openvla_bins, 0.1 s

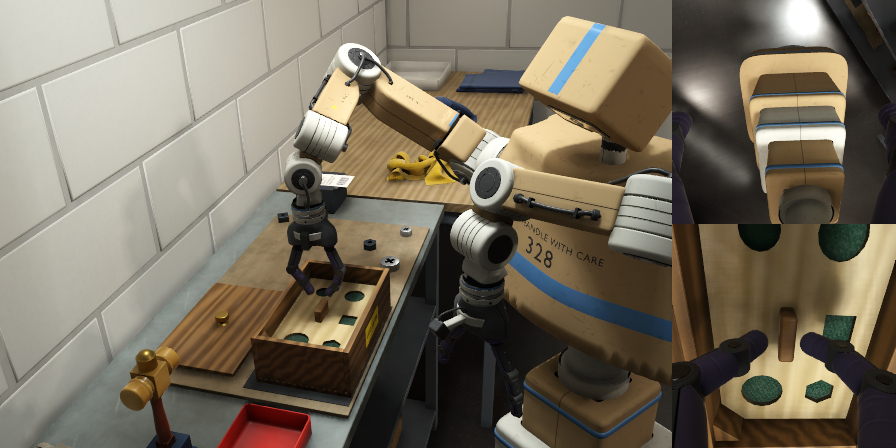R -31 121 1278, 11 90 43, 95 3 -31, 22, tips 0 -19 145, 0 19 146. L 209 229 997, 6 89 45, -56 -34 75, 126, tips 0 75 146, 0 -74 147. Camera 815, -6 -89 -45

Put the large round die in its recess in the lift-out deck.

130 117 141 123 124 127 102 128 123 128 128 133 128 128 128 128 128 128 128 255 128 128 128 128 128 128
